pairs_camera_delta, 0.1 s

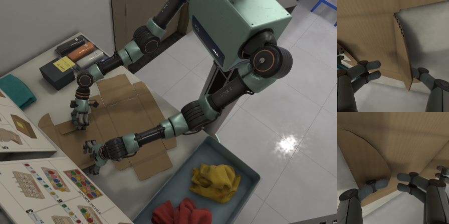R -417 74 1132, -24 93 27, 67 36 -65, 17, tips 0 -18 130, 12 16 131, -12 15 131. L -342 202 1051, -67 30 68, 23 95 -20, 48, tips 0 34 130, 12 -31 131, -12 -31 131. Base. Camera 1080, 12 -50 -86

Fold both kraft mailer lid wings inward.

R: position x=+1 y=+2 z=+11 rotation rx=-0.5 ry=+0.8 rz=-0.9 grip=+12 thumb thumb_x=+0 thumb_y=-11 thumb_z=+4 index index_x=+0 index_y=+0 index_z=+0 middle middle_x=+0 middle_y=+0 middle_z=+0 | L: position x=-3 y=-21 z=-5 rotation rx=+3.6 ry=+0.1 rz=+3.4 grip=-2 thumb thumb_x=+0 thumb_y=-2 thumb_z=-1 index index_x=+0 index_y=-1 index_z=+0 middle middle_x=+0 middle_y=+0 middle_z=+0 | base forward=+0 left=+0 turn_left=+0.0
